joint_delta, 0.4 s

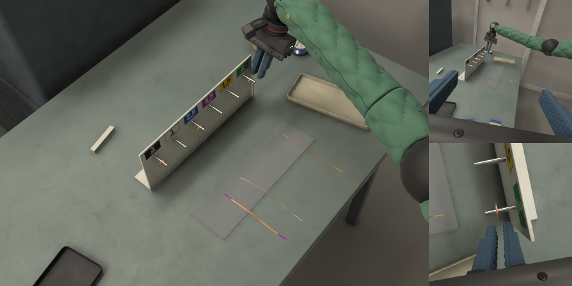R joints 63 51 -30 34 -111 96 -110, 865 -855 916, 14 31 -94, 98 -14 10, 10. L joints 40 24 -20 113 -80 69 -36, 730 30 1189, 5 -99 -14, -100 -4 -5, 110. Torso joints 685. Camera 448 -118 1811, 36 -46 -82, -84 -54 -6

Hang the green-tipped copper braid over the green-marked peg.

R409574578645546499537513 L499501500500500500500500
